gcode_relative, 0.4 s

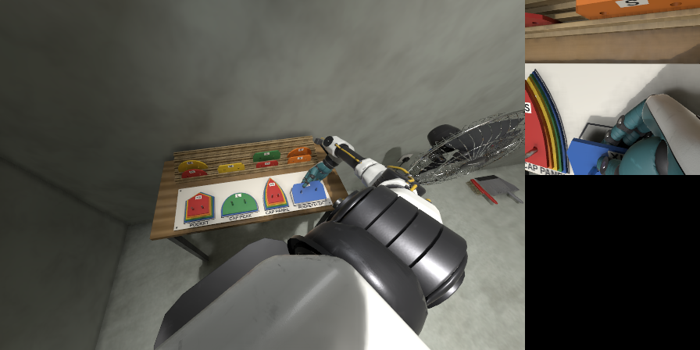R 274 -459 36, -20 92 -33, 45 -21 -86, 2, tips 16 37 124, 21 55 126, 4 53 125, -12 50 122, -26 50 109. Base. Head -37 55. Camera 49 -50 727, 46 -34 -82, -60 -80 0

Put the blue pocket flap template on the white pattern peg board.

G91 G1 X-1.3 Y0.2 Z0.7 A0.0 B0.0 C0.0 S20.0
M100 (thumb) -0.9 -7.3 0.4
M100 (index) 0.2 7.5 0.1
M100 (middle) -0.1 11.6 0.0
M100 (ring) 0.2 11.7 -0.3
M100 (little) -1.0 10.4 -0.1
